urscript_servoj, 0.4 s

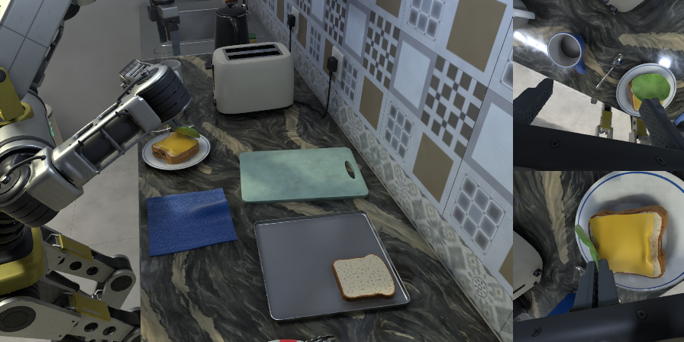R joints 118 4 -105 102 -93 64 -14, 417 98 102, 42 20 -88, -80 -38 -47, 3. L joints 135 37 -119 71 -58 102 -152, 487 272 263, 0 0 -100, 0 -100 0, 110. Torso joints 336. Base. Camera 143 -919 718, 37 70 -61, 88 -48 -1
servoj([2.0508, 0.0633, -1.8327, 1.7846, -1.6249, 1.1098, -0.2433]) # right
rq_move(249) # right
servoj([2.3579, 0.6457, -2.0785, 1.2310, -1.0058, 1.7875, -2.6538]) # left
rq_move(0) # left
set_torso([0.336])
set_base([0.000, 0.000, 0.0000])

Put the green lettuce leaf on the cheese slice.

servoj([2.0094, 0.0764, -1.8549, 1.8712, -1.5994, 1.1215, -0.1979]) # right
rq_move(247) # right
set_base([0.000, 0.000, -0.0002])
